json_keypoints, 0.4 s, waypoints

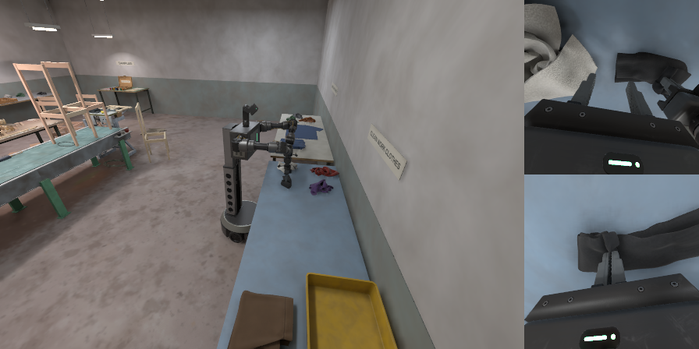R 488 -48 41, 3 -18 -98, -14 97 -18, 3. L 460 118 95, 4 -17 -98, 19 -97 18, 55. Base. Camera 811 -1887 1180, -26 82 -50, 95 31 2
{"right": {"points": [484.3, -26.0, 159.1, 489.5, -58.9, 43.3, 486.2, -36.4, 39.0]}, "left": {"points": [455.3, 138.4, 213.4, 467.3, 81.7, 101.9, 452.8, 154.1, 88.7]}, "base": [0.0, 0.0, 0.000]}

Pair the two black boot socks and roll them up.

{"right": {"points": [491.3, -24.4, 144.2, 496.3, -53.5, 27.4, 493.7, -33.0, 24.0]}, "left": {"points": [455.3, 138.4, 213.3, 467.3, 81.7, 101.8, 452.8, 154.1, 88.6]}}
